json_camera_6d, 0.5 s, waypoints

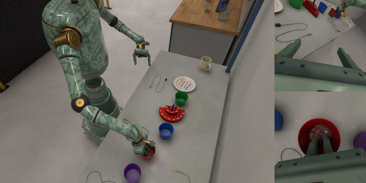R 52 344 1029, 35 68 64, -23 73 -64, 17. L 43 -218 1411, 10 95 -31, -92 -3 -40, 110. Base. Camera 1033, -2 -66 -75
{"right": {"position": [0.052, 0.344, 1.029], "rotation": [0.906, -0.079, -0.416, -0.232, 0.731, -0.642], "gripper": 0.017}, "left": {"position": [0.043, -0.218, 1.411], "rotation": [0.386, -0.322, -0.865, -0.917, -0.032, -0.397], "gripper": 0.110}, "base": [0.000, 0.000, 0.000]}

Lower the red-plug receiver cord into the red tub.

{"right": {"position": [0.048, 0.325, 1.009], "rotation": [0.906, -0.079, -0.417, -0.232, 0.731, -0.642], "gripper": 0.017}, "left": {"position": [0.043, -0.219, 1.411], "rotation": [0.385, -0.322, -0.865, -0.917, -0.032, -0.397], "gripper": 0.110}, "base": [0.000, 0.000, 0.000]}
